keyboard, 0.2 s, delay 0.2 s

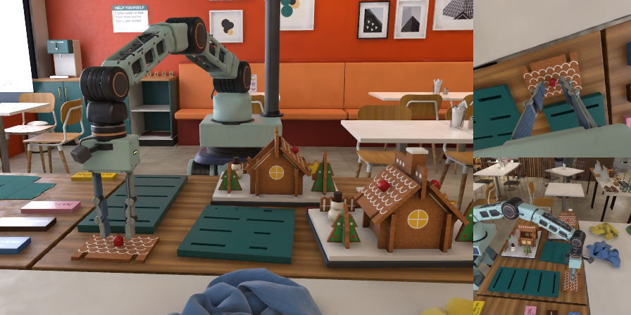R -241 333 784, 0 100 -1, -99 1 10, 38. Base. Camera 382, 0 24 97, 100 1 0

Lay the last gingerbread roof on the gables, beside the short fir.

> a1 f5
